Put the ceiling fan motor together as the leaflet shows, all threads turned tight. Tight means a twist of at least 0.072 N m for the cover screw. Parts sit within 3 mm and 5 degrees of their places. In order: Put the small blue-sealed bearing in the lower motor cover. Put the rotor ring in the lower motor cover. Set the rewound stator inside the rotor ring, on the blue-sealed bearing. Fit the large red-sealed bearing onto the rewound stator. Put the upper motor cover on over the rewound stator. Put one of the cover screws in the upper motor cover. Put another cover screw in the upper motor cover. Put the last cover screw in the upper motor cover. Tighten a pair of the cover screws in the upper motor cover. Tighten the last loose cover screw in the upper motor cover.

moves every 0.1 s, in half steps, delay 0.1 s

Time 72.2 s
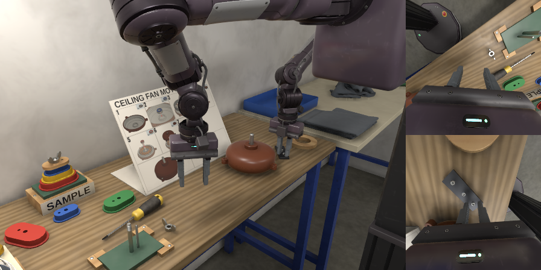C524 R575645521501600500580500440019e621524552 L495618429500600500401500485048e482508367

hold
hold
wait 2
R501478499
R500450497
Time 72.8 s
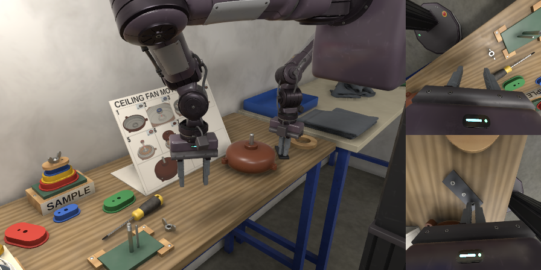C524 R576645521501600500580500440008e621524552 L495618429500600500401500485048e482508367

R493420495499504501500
R481398490500508500500e504450510
R457398482500514500500e473454505
R433410476500522500500
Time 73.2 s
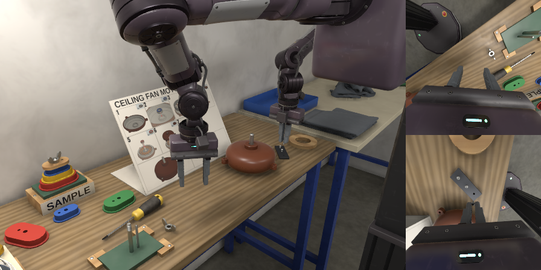C524 R572626519500600500577500436008e623514554 L495618429500600500401500485048e482508367

R414426469500528497500
R403442463500530497500
R398458460500534500500
R395468460500536503500e402496464
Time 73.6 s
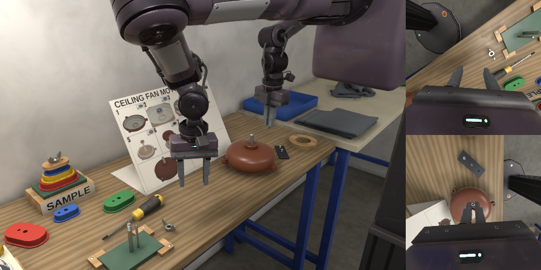C524 R555612514501600500564500423008e609511552 L495618429500600500401500485048e482509367

R393482458500536503500
R393496461500534500500
R406524466500532500500
R424550471501526501500
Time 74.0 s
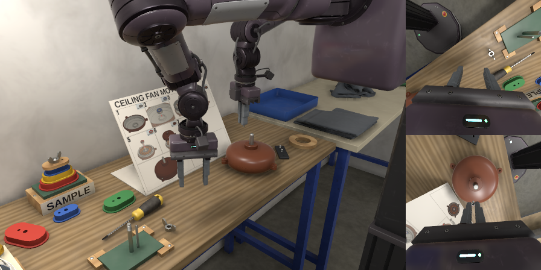C524 R528609504501600500538500408008e584514539 L495618428500600500401500485048e482508367

R452570481500516503500
R478578493500508503500
R496564501
R504542502
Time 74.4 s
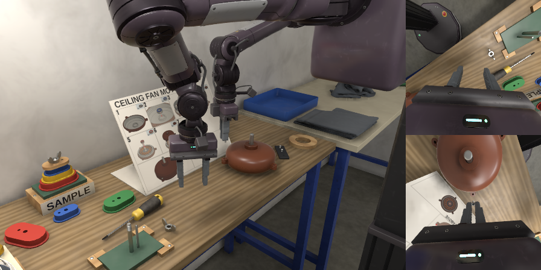C524 R519624500501600500528500404008e578524531 L494618428500600500401500485048e482508367

R504520502
hold
R503498500
hold
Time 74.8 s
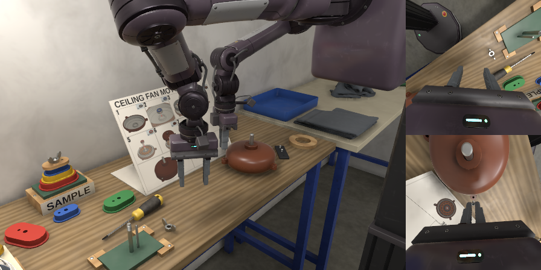C524 R519628500500600500528500404008e578525531 L495618429500600500401500485048e482508367

hold
hold
R506498500
hold
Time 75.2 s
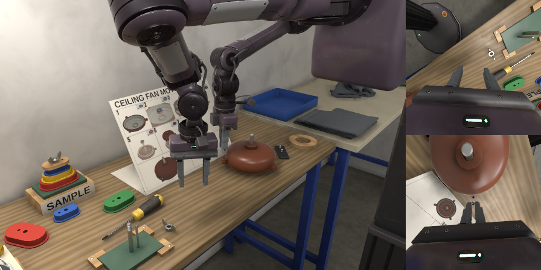C524 R519628500500600500528500404008e578525531 L495618429500600500401500485048e482508367

hold
hold
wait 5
R503514500e492502491
R500530500
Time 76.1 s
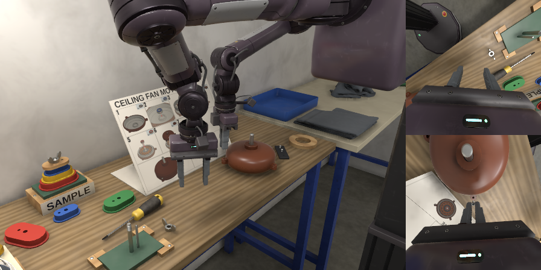C524 R519629500500600500528500404008e577525531 L495618429500600500401500485048e482508367

R501532499
R503528500
R504522502
R503516500
